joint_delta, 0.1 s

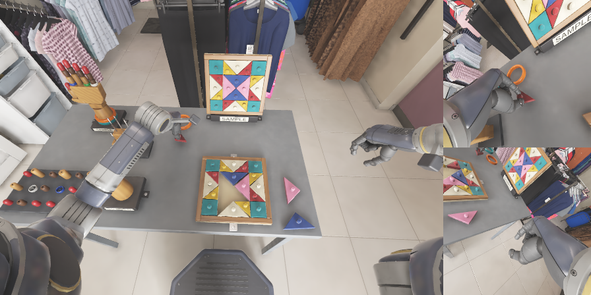R joints 96 73 -82 100 95 -70 -35, 413 -389 152, 0 0 -100, 82 57 0, 15, tips 15 26 124, 15 68 125, 7 44 75, -10 40 66, -21 39 60. L joints 42 41 -67 92 18 -76 35, 561 181 49, 0 0 -100, -100 -6 0, 1, tips 15 -35 124, 16 -58 126, 6 -43 71, -10 -40 63, -21 -39 57. Torso joints 528. Base. Head 2 55. Camera 105 1 618, 57 2 -82, 3 -100 0

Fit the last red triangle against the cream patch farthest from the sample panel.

R500501501500501499500501t500500500i500500500m500500500l500500500 L511527500547551467468499t501487496i502512496m500500498r500500498l500500498 B500500500
